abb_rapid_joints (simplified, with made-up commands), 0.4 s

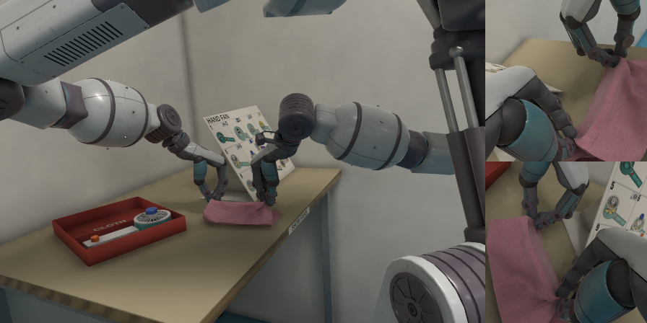R joints 42 18 -69 121 0 -93 58, 458 135 52, 1 0 -100, 97 25 1, 0, tips 22 50 152, 30 69 154, 6 67 154. L joints 57 67 -66 109 90 -44 -41, 550 272 52, 1 0 -100, -36 93 -1, 0, tips 20 -50 152, 30 -68 154, 6 -68 153. Torso joints 524. Base. Camera -432 378 358, 96 -20 -21, -22 -97 -8
T_ROB_R: MoveAbsJ [42.4,18.0,-68.9,121.3,-0.4,-92.7,58.0], v10, fine, tool0;
T_ROB_R: g_MoveTo 0.0;
T_ROB_R: Set_thumb [22.5,50.5,151.7];
T_ROB_R: Set_index [30.3,68.8,153.7];
T_ROB_R: Set_middle [5.7,66.5,153.6];
T_ROB_L: MoveAbsJ [56.5,67.5,-65.6,109.2,89.7,-43.6,-41.2], v10, fine, tool0;
T_ROB_L: g_MoveTo 0.0;
T_ROB_L: Set_thumb [20.4,-50.3,151.6];
T_ROB_L: Set_index [30.0,-68.2,154.1];
T_ROB_L: Set_middle [6.2,-67.5,152.7];
Set_torso [524.3];
Set_base [0.0,0.0,0.0];

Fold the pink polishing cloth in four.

T_ROB_R: MoveAbsJ [43.1,18.3,-67.8,121.5,0.9,-92.9,57.2], v40, fine, tool0;
T_ROB_R: Set_thumb [22.7,56.1,149.9];
T_ROB_R: Set_index [29.8,64.1,152.4];
T_ROB_R: Set_middle [5.8,65.5,153.2];
T_ROB_L: MoveAbsJ [57.5,66.6,-65.2,108.8,89.5,-44.8,-40.4], v40, fine, tool0;
T_ROB_L: Set_thumb [22.5,-56.1,149.7];
T_ROB_L: Set_index [29.2,-62.5,151.9];
T_ROB_L: Set_middle [6.2,-68.4,152.8];
Set_base [0.1,0.0,0.0];
